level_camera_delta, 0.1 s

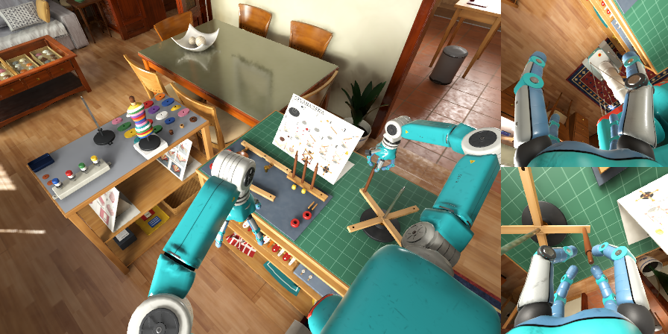R 511 889 765, -3 100 1, 46 0 89, 33, tips 0 -23 123, 24 0 123, 0 24 123, -23 0 123. L -42 640 361, 0 100 0, 68 0 74, 126, tips 0 73 123, 73 0 123, 0 -73 123, -73 0 123. Base. Camera 1133, -2 76 65, 100 2 0

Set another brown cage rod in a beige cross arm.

R490467502500505500501t500500500i500500500m500500500r499500500 L500500500 B500500500
